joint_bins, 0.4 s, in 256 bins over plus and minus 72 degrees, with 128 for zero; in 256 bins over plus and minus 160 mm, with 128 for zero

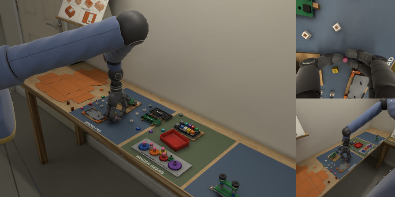R joints 108 15 -125 111 -56 5 -27, 661 2 804, 0 0 -100, -87 -49 0, 8, tips 0 -18 158, 15 9 160, -15 15 160. Torso joints 647. Base. Camera 224 -1320 1699, 37 79 -49, 91 -42 1

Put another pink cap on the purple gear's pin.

129 128 128 128 128 129 128 5 128 130 127 128 130 127 128 126 127 128 128 128 128
